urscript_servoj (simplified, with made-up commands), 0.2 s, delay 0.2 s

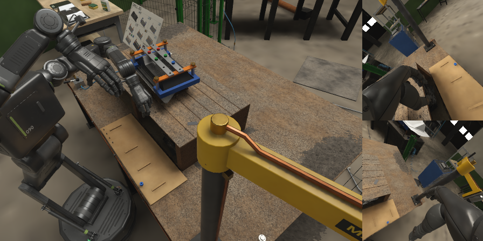R joints 130 3 -80 72 -90 101 -111, 431 71 639, 0 0 -100, 100 0 0, 96, tips 15 -12 123, 21 106 124, 4 106 125, -13 107 122, -28 104 102. L joints 43 82 -43 125 80 -56 10, 388 298 295, 1 -1 -100, -85 53 -1, 31, tips 16 -23 125, 24 -69 125, 6 -70 125, -10 -40 66, -21 -39 60. Torso joints 380. Base. Camera 885 -399 1090, -27 63 -73, 94 33 -5
right: servoj([2.2658, 0.0460, -1.3977, 1.2548, -1.5769, 1.7546, -1.9303])
right: rq_move(0)
right: set_thumb([0.015, -0.012, 0.123])
right: set_index([0.021, 0.106, 0.124])
right: set_middle([0.004, 0.106, 0.125])
right: set_ring([-0.013, 0.107, 0.122])
right: set_little([-0.028, 0.104, 0.102])
left: servoj([0.7541, 1.4319, -0.7504, 2.1801, 1.3904, -0.9816, 0.1752])
left: rq_move(172)
left: set_thumb([0.016, -0.023, 0.125])
left: set_index([0.024, -0.069, 0.125])
left: set_middle([0.006, -0.070, 0.125])
left: set_ring([-0.010, -0.040, 0.066])
left: set_little([-0.021, -0.039, 0.060])
set_torso([0.380])
set_base([0.000, 0.000, 0.0000])

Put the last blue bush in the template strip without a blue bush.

right: servoj([2.2649, 0.0458, -1.3980, 1.2553, -1.5770, 1.7541, -1.9296])
left: servoj([0.7291, 1.1600, -0.9045, 2.1811, 0.9992, -1.0262, 0.4235])
left: set_thumb([0.015, -0.023, 0.125])
left: set_little([-0.022, -0.039, 0.059])
set_base([0.000, 0.000, -0.0001])
